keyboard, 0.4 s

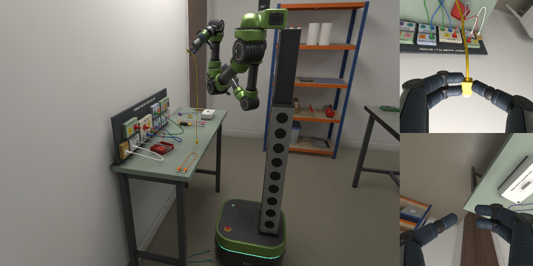R 256 492 2068, -2 95 30, -96 7 -29, 26, tips 0 -22 130, 12 21 131, -12 21 131. L -62 123 1496, -69 70 -18, -2 -26 -96, 10, tips 0 15 128, 12 -12 130, -12 -12 130. Base. Camera 1544, 0 37 93, 100 0 0

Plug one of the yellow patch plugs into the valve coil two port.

L> x10
